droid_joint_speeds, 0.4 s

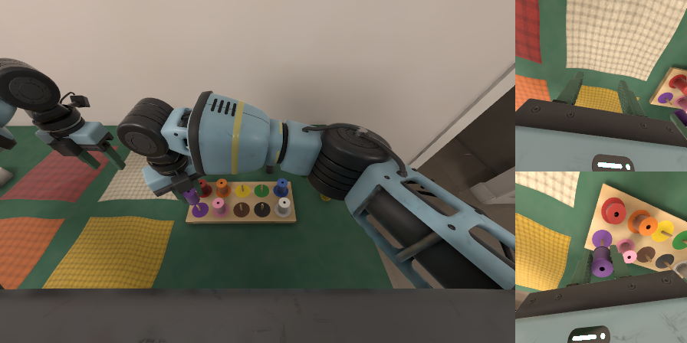R joints 111 -15 -82 74 79 -97 54, 421 170 98, 0 1 -100, 55 -83 -1, 30. L joints 113 67 -78 102 89 -97 33, 495 400 131, 0 1 -100, -3 -100 -1, 59. Torso joints 383. Base. Head 0 52. Camera 198 0 478, 62 0 -79, 0 -100 0

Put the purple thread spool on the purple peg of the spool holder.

[-0.06, 0.00, -0.04, -0.02, -0.05, 0.05, -0.02, 0.75, 0.00, 0.00, 0.00, 0.00, 0.00, 0.00, 0.00, 0.46, 0.000, 0.000, 0.000, 0.000, 0.00, 0.00]
